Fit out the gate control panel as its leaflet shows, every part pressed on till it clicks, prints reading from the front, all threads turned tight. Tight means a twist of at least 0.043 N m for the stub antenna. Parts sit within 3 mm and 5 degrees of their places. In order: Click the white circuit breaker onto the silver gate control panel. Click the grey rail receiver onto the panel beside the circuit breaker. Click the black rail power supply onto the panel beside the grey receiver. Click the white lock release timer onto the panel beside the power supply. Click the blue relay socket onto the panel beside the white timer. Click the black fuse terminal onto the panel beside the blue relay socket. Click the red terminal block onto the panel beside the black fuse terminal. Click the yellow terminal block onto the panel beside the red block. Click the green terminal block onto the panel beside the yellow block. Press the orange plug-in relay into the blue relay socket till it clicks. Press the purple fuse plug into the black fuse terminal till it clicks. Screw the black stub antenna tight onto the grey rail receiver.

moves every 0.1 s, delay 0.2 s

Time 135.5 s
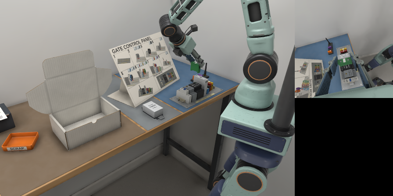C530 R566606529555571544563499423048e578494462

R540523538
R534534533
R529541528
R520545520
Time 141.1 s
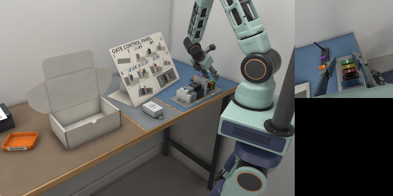C530 R587635554547578541565501424061e571503484

R481496533482500522500
R480504533482499522497
R481512530483499521500
R484515524486499518500
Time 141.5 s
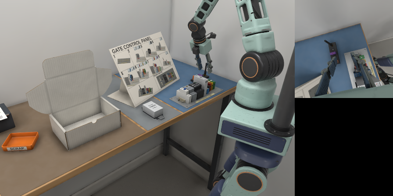C530 R579631567522596518564500423054e588505496

R489516516491499512500
R494513507496500506500
R497508502499500503500
R500504500
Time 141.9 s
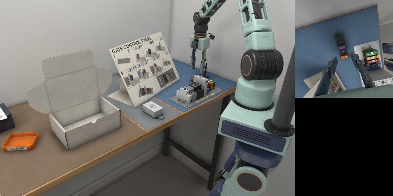C530 R573637576501600500565500424052e595514509

hold
hold
hold
R500502500
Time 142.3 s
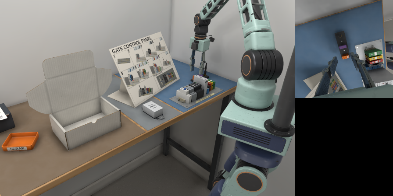C530 R573638576499600500565501424052e596515510

R500504499500500500497
R500510497500500499500
R500515496500501499490
R499518497
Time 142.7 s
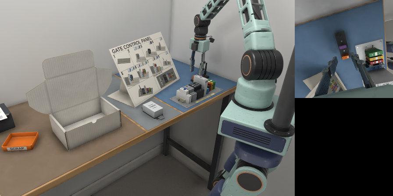C530 R573640576499600500565501424049e596515510

R500517498
R500512499
R500506499
R500502500
